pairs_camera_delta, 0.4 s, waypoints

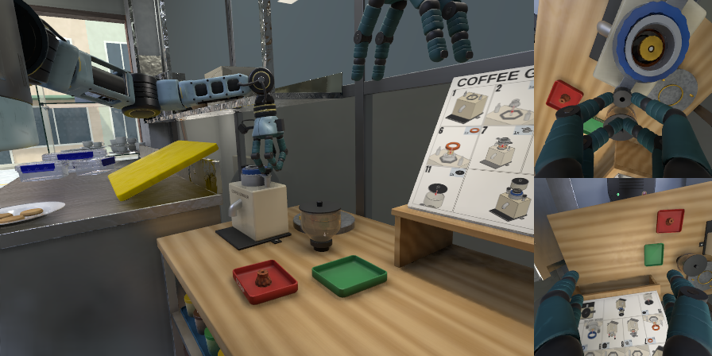R 171 -147 379, 6 98 18, -36 -15 92, 112, tips 19 -66 131, 19 66 131, -19 66 131, -19 -66 131. L 14 -29 806, 13 98 14, 53 -19 83, 19, tips 19 17 130, 19 -19 131, -19 -6 127, -19 6 126. Base. Camera 324, -6 -98 -18

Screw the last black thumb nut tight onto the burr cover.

R: position x=+0 y=+0 z=+0 rotation rx=+0.1 ry=+0.0 rz=+0.0 | L: position x=-17 y=+2 z=-9 rotation rx=+3.5 ry=+59.1 rz=+10.9 grip=-15 thumb thumb_x=+0 thumb_y=-15 thumb_z=-6 index index_x=+0 index_y=+24 index_z=-10 middle middle_x=+0 middle_y=+11 middle_z=-6 ring ring_x=+0 ring_y=-11 ring_z=-6 | base forward=+0 left=+0 turn_left=+0.0
